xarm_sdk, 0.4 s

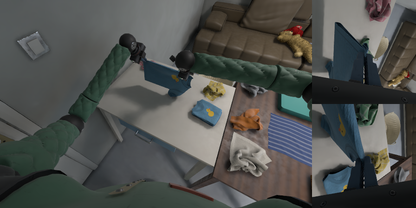R 773 -116 1008, 51 -22 -83, 76 -33 56, 4. L 890 158 1007, 49 -28 -83, 77 -30 56, 4. Base. Head 6 53. Camera 139 7 1561, 59 6 -81, 10 -100 0
right.set_servo_cartesian([773.3, -115.6, 1007.7, 146.0, -0.2, 66.6])
right.set_gripper_position(29)
left.set_servo_cartesian([890.2, 158.1, 1007.3, 145.8, 3.9, 66.0])
left.set_gripper_position(30)
base.move(0.0, 0.0, 0.0)
head.move(5.6, 53.2)

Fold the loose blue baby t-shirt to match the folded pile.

right.set_servo_cartesian([736.8, -100.0, 973.9, 144.4, -0.2, 66.6])
right.set_gripper_position(3)
left.set_servo_cartesian([854.4, 173.6, 973.5, 144.2, 3.9, 65.9])
left.set_gripper_position(1)
base.move(0.0, -0.2, 0.0)
